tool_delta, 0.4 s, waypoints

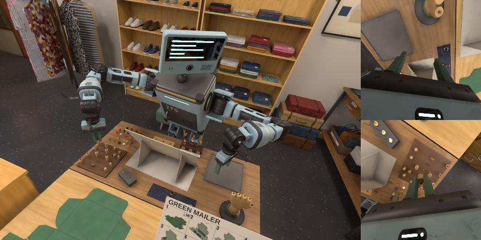R -392 722 712, 4 100 -9, -92 0 -38, 15. L 275 689 548, 0 100 -1, -76 -1 -65, 71. Base. Camera 1703, 6 60 80, 100 -10 0

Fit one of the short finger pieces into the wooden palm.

R513481455500503500485 L500500500
